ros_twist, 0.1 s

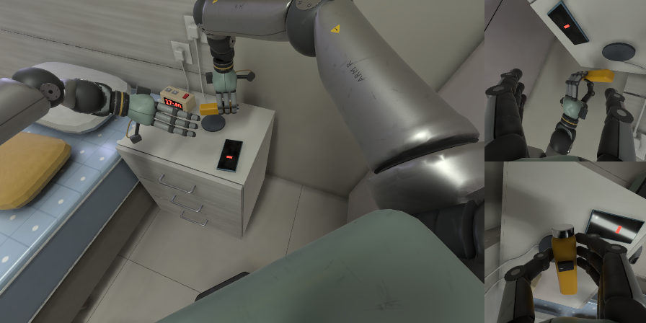R 702 -234 744, 2 -2 -100, -95 32 -3, 30, tips 0 -25 144, 23 23 146, 0 23 146, -23 24 147. L 620 -70 820, -6 -85 -52, 94 12 -30, 126, tips 0 76 145, 23 -74 147, 0 -74 147, -23 -74 147. Camera 123 -31 1239, 54 -25 -81, -41 -91 0

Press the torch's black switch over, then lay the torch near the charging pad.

right_twist: {linear: {x: -0.039, y: 0.217, z: 0.001}, angular: {x: 0.01, y: 0.07, z: 0.73}}
right_gripper: {position: 0.016}
right_thumb: {thumb_x: 0.000, thumb_y: 0.000, thumb_z: 0.000}
right_index: {index_x: 0.000, index_y: 0.000, index_z: 0.000}
right_middle: {middle_x: 0.000, middle_y: 0.000, middle_z: 0.000}
right_ring: {ring_x: 0.000, ring_y: 0.000, ring_z: 0.000}
left_twist: {linear: {x: 0.004, y: -0.100, z: -0.034}, angular: {x: -0.08, y: 0.02, z: 0.01}}
left_gripper: {position: 0.126}
left_thumb: {thumb_x: 0.000, thumb_y: 0.000, thumb_z: 0.000}
left_index: {index_x: 0.000, index_y: 0.000, index_z: 0.000}
left_middle: {middle_x: 0.000, middle_y: 0.000, middle_z: 0.000}
left_ring: {ring_x: 0.000, ring_y: 0.000, ring_z: 0.000}
